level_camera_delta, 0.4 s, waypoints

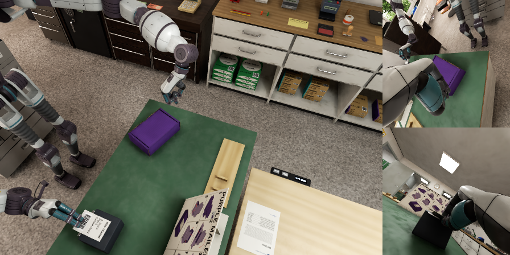R -399 951 258, 80 51 -31, 48 -86 -18, 0, tips 22 50 153, 29 68 154, 8 66 153. L -49 895 813, 29 95 -12, 87 -21 45, 0, tips 29 -54 100, 26 -59 153, 8 -54 93. Base. Camera 1879, 2 81 59, 100 -3 0

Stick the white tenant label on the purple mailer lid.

R483466507500500500508t496492500i501500501m497507503 L499498500500500500500t500499500i499498500m500500500 B500500500
